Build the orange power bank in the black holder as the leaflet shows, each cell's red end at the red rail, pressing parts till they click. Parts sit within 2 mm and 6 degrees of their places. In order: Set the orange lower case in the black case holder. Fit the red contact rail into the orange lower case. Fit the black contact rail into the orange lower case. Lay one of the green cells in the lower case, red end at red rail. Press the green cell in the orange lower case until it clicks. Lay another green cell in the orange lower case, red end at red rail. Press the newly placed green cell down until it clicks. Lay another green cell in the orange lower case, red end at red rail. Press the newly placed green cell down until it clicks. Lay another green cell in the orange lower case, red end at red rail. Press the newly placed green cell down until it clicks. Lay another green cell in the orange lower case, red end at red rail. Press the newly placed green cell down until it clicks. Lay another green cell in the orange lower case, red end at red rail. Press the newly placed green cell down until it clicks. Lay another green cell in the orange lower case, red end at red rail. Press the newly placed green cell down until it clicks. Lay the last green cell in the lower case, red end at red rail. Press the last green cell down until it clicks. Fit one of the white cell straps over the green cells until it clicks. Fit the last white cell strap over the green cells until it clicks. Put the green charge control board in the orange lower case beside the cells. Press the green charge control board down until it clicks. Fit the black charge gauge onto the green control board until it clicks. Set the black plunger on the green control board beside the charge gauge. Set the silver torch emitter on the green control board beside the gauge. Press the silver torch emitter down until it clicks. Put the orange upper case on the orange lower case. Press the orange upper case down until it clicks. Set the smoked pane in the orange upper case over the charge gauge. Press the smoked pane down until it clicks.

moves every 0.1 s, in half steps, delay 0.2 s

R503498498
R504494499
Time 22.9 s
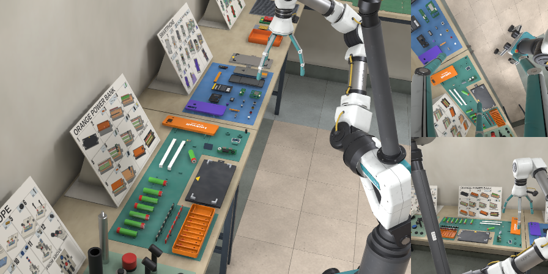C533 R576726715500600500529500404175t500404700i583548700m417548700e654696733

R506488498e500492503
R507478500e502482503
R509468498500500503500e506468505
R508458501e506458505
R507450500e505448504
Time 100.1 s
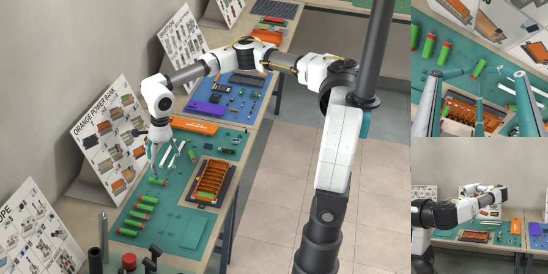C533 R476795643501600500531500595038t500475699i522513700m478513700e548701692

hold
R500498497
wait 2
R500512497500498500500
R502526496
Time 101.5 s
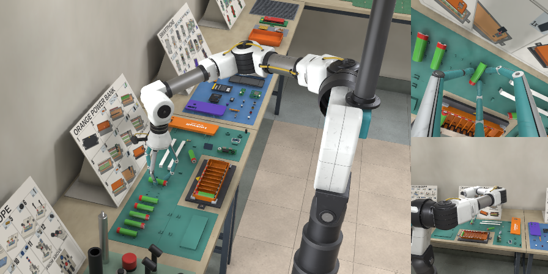C533 R476801643500600500530500595026t500482700i517510700m483510700e548704690

Rt500532486i463478480m538477479
Rt500542479i458473473m543472472
Rt500540481i463474475m538473474
Rt500540481i462472474m539471473
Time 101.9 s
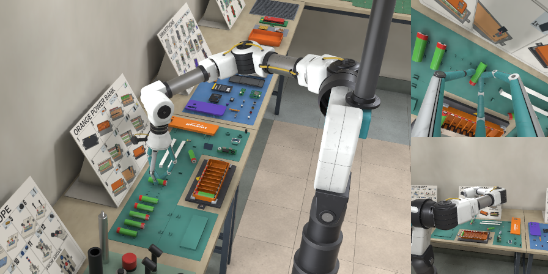C533 R476802643500600500530500595010t500484697i504508695m497508696e548705690

Rt500539482
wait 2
R502482499500510500500
R503466498500524500500
R509452496497552500500
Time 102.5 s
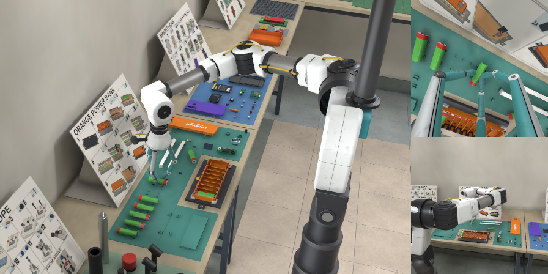C533 R476802643500600500530500595009t500485697i504508695m497508696e548704691

R518450491496576501500
R532458489494594499500
R544468485493604498500
R551480481492608496500
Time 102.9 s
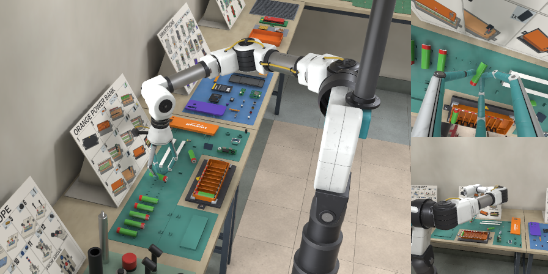C533 R478794642499600498559502580009t500485697i504508695m497509696e550702694

R556488478492610496500
R559496478492608496500e535502526
R559498478492608493500
R557498479492608493500
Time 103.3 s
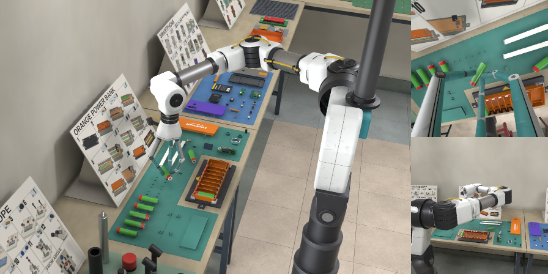C533 R488791639498600494598503520010t500485697i504509695m497509696e557702699

R556498478491610492500
R558498477490610490500
R559498478489608488500
R559498478490608487500
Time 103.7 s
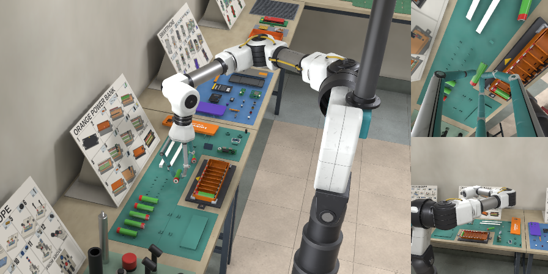C533 R496791636497600491593499464010t500485697i504509695m497509696e563703703

R557498479490608487500e538504521
R559498478489608486500
R556498478489608486500
R554498479489602486500
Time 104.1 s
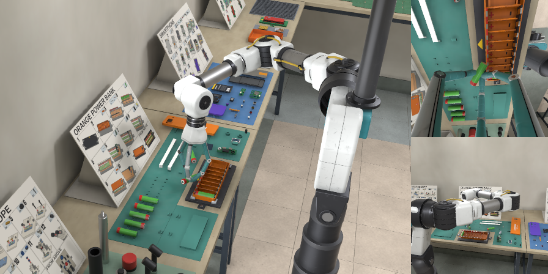C533 R506792632496599486552490415010t500485697i504509695m497509696e569704706

R548500481491592484500
R539502485492574486500
R529504488494554489500
R517504492496532495500
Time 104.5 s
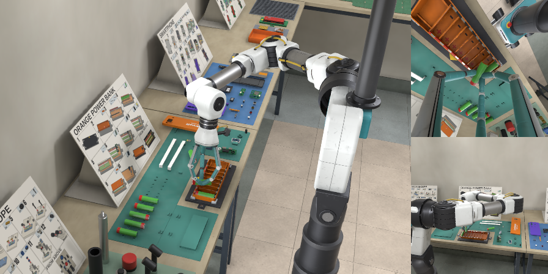C533 R515792629495598483494482402010t500485697i504509695m497509696e575706709

R508500494
hold
hold
hold
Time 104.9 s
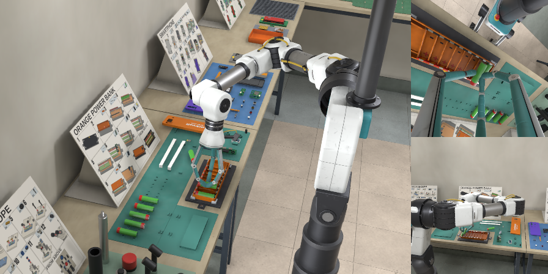C533 R518792628495598481475481405010t500485697i504509695m497509696e576707709

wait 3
R502508496500506500500
R502516496501510502500e503502500
R502520496e503502500
R500514497
